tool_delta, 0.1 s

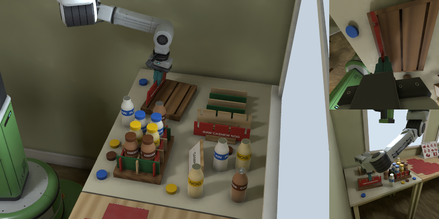R -35 1136 1607, -13 99 -3, 93 11 -36, 5. Base. Camera 2029, 0 63 78, 100 0 0

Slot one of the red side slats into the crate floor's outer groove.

R503502506499500500495 B500500500
